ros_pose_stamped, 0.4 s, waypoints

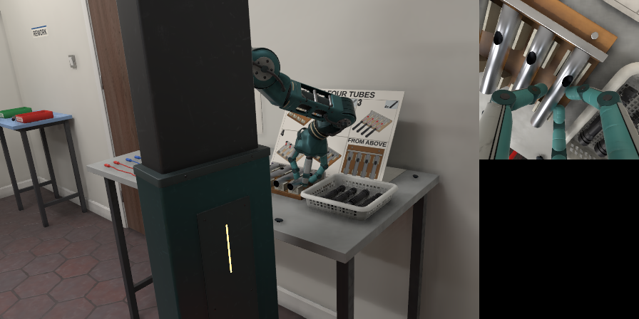R 54 -436 44, 23 2 -97, -96 -17 -23, 29, tips 0 -29 153, 18 10 150, -17 10 150. Base. Camera -737 355 458, 78 -55 -29, -60 -80 -8
pose: {position: {x: 0.0537, y: -0.4356, z: 0.0439}, orientation: {x: -0.760, y: 0.639, z: -0.081, w: 0.083}}
gripper: {position: 0.0292}
thumb: {thumb_x: 0.0000, thumb_y: -0.0286, thumb_z: 0.1530}
index: {index_x: 0.0176, index_y: 0.0102, index_z: 0.1500}
middle: {middle_x: -0.0172, middle_y: 0.0099, middle_z: 0.1495}
base: {forward: 0.0000, left: 0.0000, turn_left: 0.000}

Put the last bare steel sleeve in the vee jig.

pose: {position: {x: 0.0522, y: -0.4353, z: 0.0547}, orientation: {x: -0.760, y: 0.639, z: -0.080, w: 0.085}}
gripper: {position: 0.0472}
thumb: {thumb_x: 0.0000, thumb_y: -0.0276, thumb_z: 0.1530}
index: {index_x: 0.0305, index_y: 0.0177, index_z: 0.1546}
middle: {middle_x: -0.0285, middle_y: 0.0161, middle_z: 0.1538}
base: {forward: -0.0001, left: 0.0000, turn_left: 0.000}
